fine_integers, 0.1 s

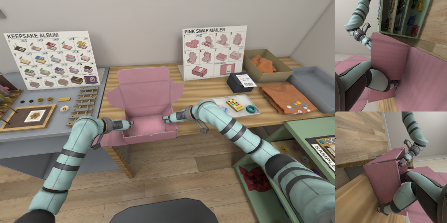R 516 -100 818, 53 8 -84, -4 100 7, 55, tips 13 6 105, 18 74 105, 4 73 105. L 524 121 796, 57 -8 -82, 0 100 -9, 0, tips 13 -35 104, 17 -44 104, 4 -44 105. Base. Head -8 43. Camera 144 -11 1350, 62 -10 -78, -14 -99 2
51630,-9965,81779,-199,25809,1092,5483,1289,598,10467,1770,7375,10545,357,7308,10516,52407,12081,79604,-334,25282,-1153,0,1338,-3498,10415,1714,-4363,10437,368,-4396,10523,0,0,0,-1401,7525

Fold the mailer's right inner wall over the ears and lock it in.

51818,-9980,81524,-187,25818,1070,4694,1289,1398,10467,1770,7475,10545,357,6508,10516,52417,12076,78983,-307,25315,-1146,0,1852,-7293,7817,1571,-1869,8855,441,-2886,9586,-7,-3,-1,-1395,7529
